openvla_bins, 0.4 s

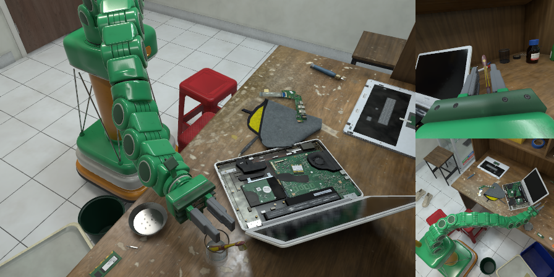R 27 170 619, 63 48 -61, -78 43 -46, 28. Camera 690, 0 -72 -69

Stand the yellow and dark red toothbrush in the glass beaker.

100 97 142 141 122 137 183
